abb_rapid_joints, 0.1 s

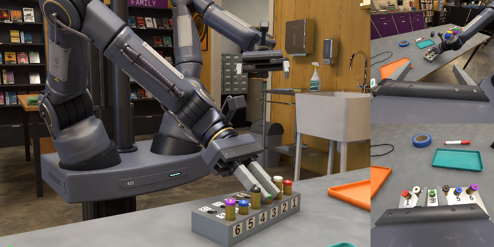R joints -5 49 23 106 51 -43 114, 597 -20 875, 80 11 -59, 14 -99 1, 22. L joints 39 -20 -1 131 59 68 59, 341 231 1073, 65 -66 -37, -73 -69 -5, 110. Torso joints 447. Camera 1023 -489 1094, -81 56 -15, 57 82 -1
T_ROB_R: MoveAbsJ [-5.1,49.3,23.2,106.3,51.2,-43.5,114.1], vmax, fine, tool0;
T_ROB_R: g_MoveTo 21.7;
T_ROB_L: MoveAbsJ [39.4,-20.3,-0.6,130.8,59.4,68.2,59.3], vmax, fine, tool0;
T_ROB_L: g_MoveTo 110.0;
Set_torso [447.5];

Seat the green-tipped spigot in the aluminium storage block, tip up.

T_ROB_R: MoveAbsJ [-5.0,49.4,23.2,106.1,51.3,-43.2,114.0], vmax, fine, tool0;
T_ROB_R: g_MoveTo 1.9;
